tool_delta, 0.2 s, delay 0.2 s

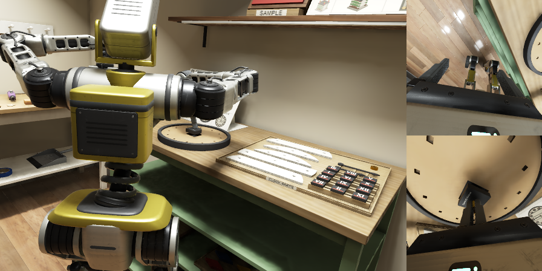R -10 328 1226, 27 96 -1, 2 0 100, 6. L -359 217 1107, 0 100 0, 100 0 0, 110. Base. Camera 388, 2 29 96, 100 -8 0

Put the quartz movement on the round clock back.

R504500514500500500494 B500500500
